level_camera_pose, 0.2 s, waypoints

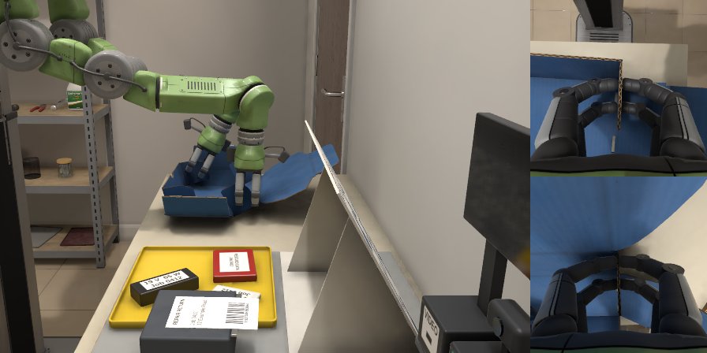R -37 423 1183, -5 100 0, -2 0 -100, 0, tips 18 -7 130, 18 7 130, -18 7 130, -18 -7 130. L -195 423 1416, -48 88 -1, -2 0 100, 1, tips 19 9 131, 18 -7 131, -18 -8 131, -18 8 131. Base. Camera 456, 0 29 96, 100 -1 0
R491606546495600500498500400000t500500500i500500500m500500500r500500500 L451606604452588499498500600001t500500500i500500500m500500500r500500500 B500500500

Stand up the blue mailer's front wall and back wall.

R489604546512599500498500400000t500514490i500478483m500478482r500523482 L450604604465594499499500600004t500502499i500497499m500499499r500501499
